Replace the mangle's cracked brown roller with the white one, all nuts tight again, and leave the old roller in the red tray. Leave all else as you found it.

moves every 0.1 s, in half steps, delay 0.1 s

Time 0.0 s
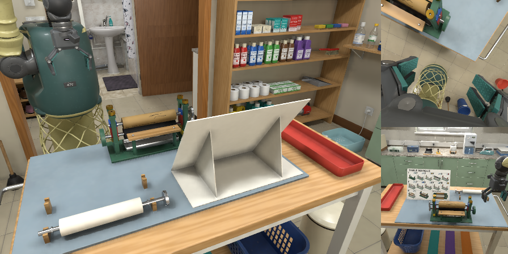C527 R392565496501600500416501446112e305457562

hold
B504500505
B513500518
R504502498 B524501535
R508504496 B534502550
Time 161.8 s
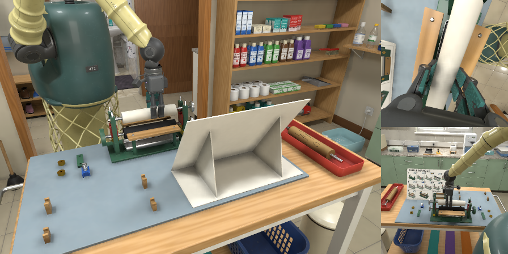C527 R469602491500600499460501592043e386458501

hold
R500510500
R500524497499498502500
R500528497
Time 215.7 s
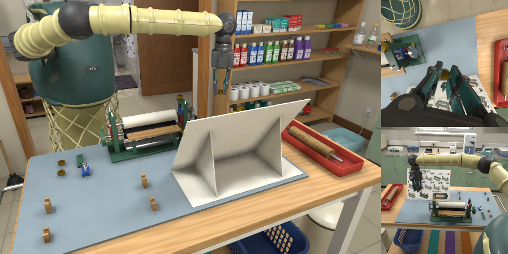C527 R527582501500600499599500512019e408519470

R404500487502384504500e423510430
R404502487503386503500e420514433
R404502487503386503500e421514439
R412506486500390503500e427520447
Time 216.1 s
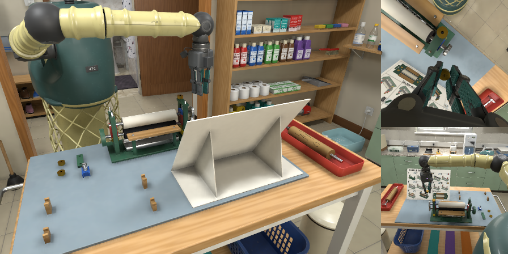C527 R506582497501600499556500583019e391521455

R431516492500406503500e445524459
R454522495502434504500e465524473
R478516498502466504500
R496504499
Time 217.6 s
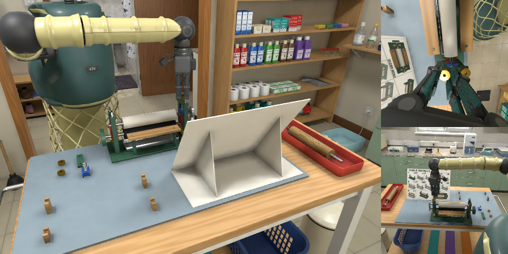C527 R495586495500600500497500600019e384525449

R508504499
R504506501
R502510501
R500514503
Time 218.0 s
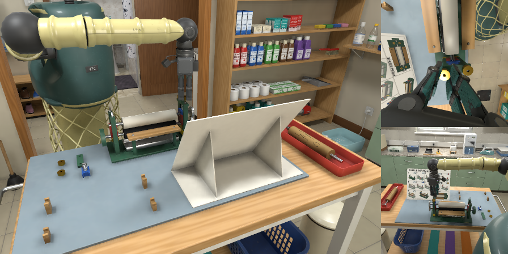C527 R497587495500600500498500600019e386526450

R499516502
R500514500
R500508500e500512497
hold
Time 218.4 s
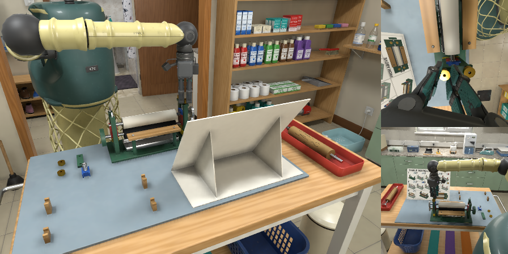C527 R497590495500600500498500600019e386527450

hold
R500500500500500500500
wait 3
R500500500500542500508e499492502
R500502500498586499500e502484504
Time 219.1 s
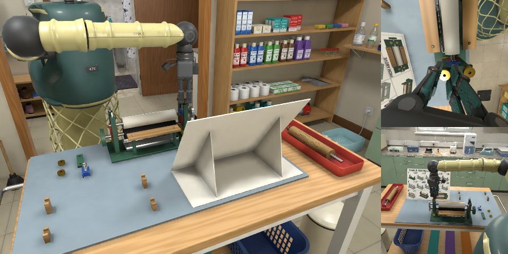C527 R497590495500600500509500600020e386527450

R500502500498604499500
R500502500500606500500e502478507
R500502500499604502500e502482507
R500502500499604502500
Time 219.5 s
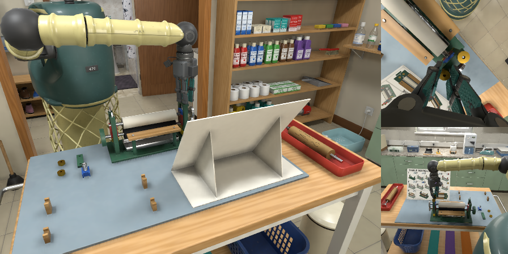C527 R497590496500600500576500565020e386523451

R500502500500604500500e501474508
R500502500498606499500e498478506
R500502500497606500500e501478508
R500502500499606502500
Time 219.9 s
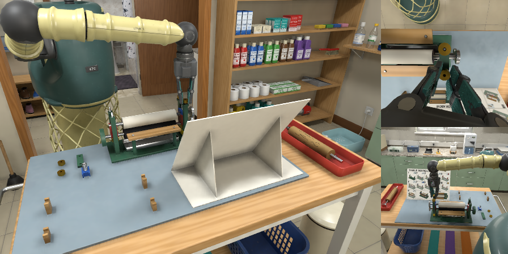C527 R497590496500600500600500502020e386519452

R500502500500604500500e499472510
R500502500500606500500e501476508
R498502499500606500500e501472511
R500502500499604502500e501470514
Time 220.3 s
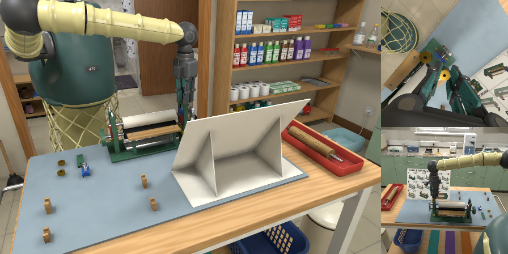C527 R497590496500600501565501424020e386511455

R500502500499604502500e503470515
R500502500497604500500e503468515
R498502499497606500500
R498502499500608500500e502462520
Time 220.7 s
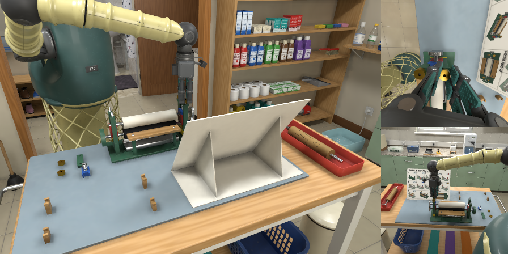C527 R497590496500600501493501400020e386504459

R498502499500608500500e503464521
R498502499499608502500e505462525
R498502499499610502500e505458528
R498502499499610502500e507458529
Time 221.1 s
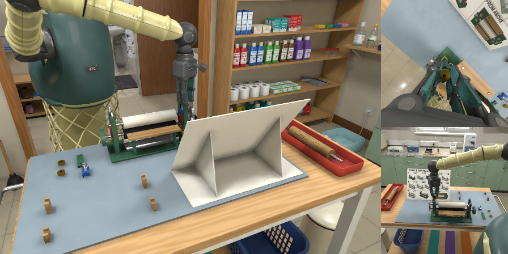C527 R497590496500600501423501437020e387496464

R498502499497610500500e509456533
R498502499497612500500
R498502499499614502500e512452544
R498500499499616502500e513454547
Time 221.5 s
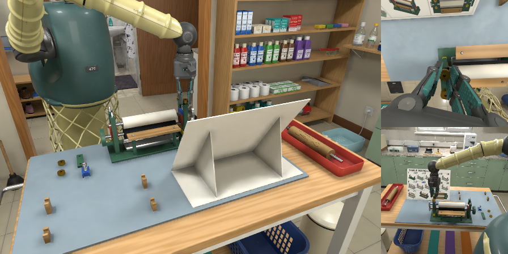C527 R497590496501600501400501504020e388489469

R498502499499604502515
R498500499497566500513e510470532
R498500499497516500500
R498498499500456500500
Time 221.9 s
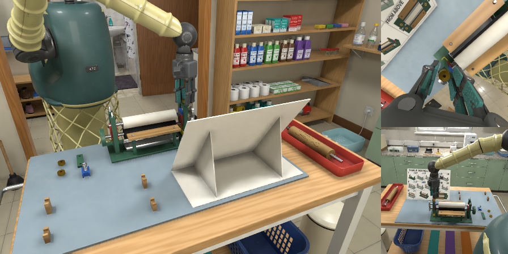C527 R497590496501600500420501559033e390481477

R500500500500408500500e491538461
R500500500500388500500e490550453
R500502500502386501500e490550455
R502500501500388500500e494548461
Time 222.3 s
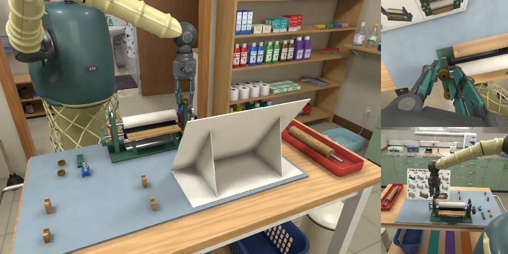C527 R497590495501600500400501499033e388487471

R502500501500388500500e494546466
R499500502500390500500e494546469
R500500500500390500500
R500500500500390500500e498542475
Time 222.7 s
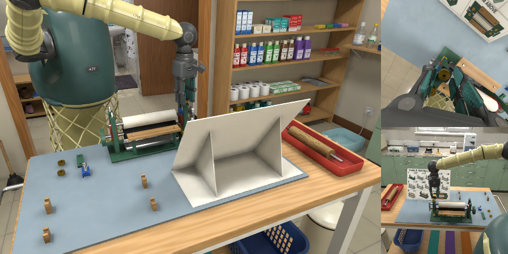C527 R497590495500600501433501426033e387497463

R500500503502390501500e499544476
R500502503502392501500e500542479
R500500500500394500500e500536482
R500500500500394500500
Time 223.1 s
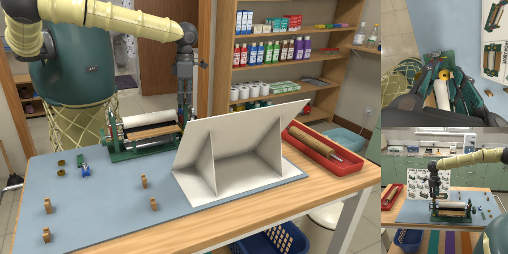C527 R497590495500600501517501402033e386507457

R502500501500396500500e500530487
R502500501500394500500e503536487
R500502500500394500500
R500500500500396500500e499528489
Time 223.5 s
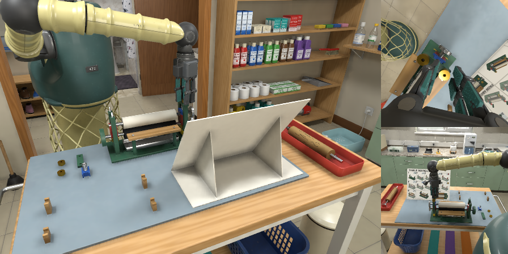C527 R497590495499600500582501443033e386514454

R500498503500398500500
R500500500500396500500e501530490
R500500500502396501500
R500502500502396501500e498528490
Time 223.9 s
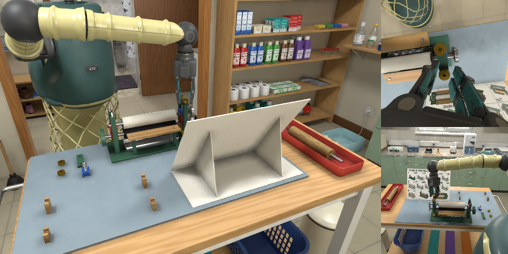C527 R497590495499600500599501516033e386519452

R500500503500396500500e499526492
R499502502500396500500e499526492
R500498500500396500500e498520493
R500500500500418500500
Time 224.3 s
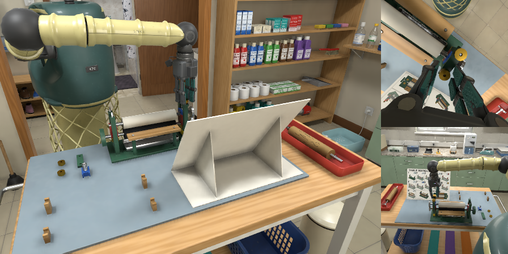C527 R497590495500600500567500575033e386524451

R502500501500460500500
hold
hold
hold
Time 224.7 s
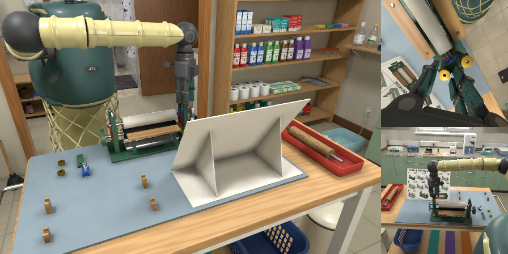C527 R497590495500600500544500590033e386525451

R500500500500498500485
R499498502500502500500
R499500502500538500500e502498501
R500500500500580500500e500490503
R500500500500600500500e500482506
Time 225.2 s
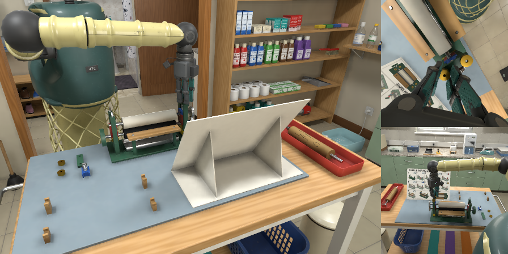C527 R497590495500600500560500580020e386524451

R500500500498604499497e502478507
R500500500497606500500
R500500500499604502500e501474508
R500500500500604500500e499480507
